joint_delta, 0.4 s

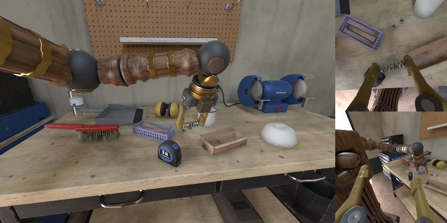R joints 132 18 5 103 -123 86 -125, 403 -97 296, -30 95 -7, 88 24 -41, 100. L joints 67 37 109 100 48 105 106, 529 245 111, 25 34 -91, 79 -61 -1, 61. Torso joints 508. Camera 165 57 293, 74 58 -34, 61 -79 -1

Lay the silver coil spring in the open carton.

R500500500500500501500500 L545304470202460451496495
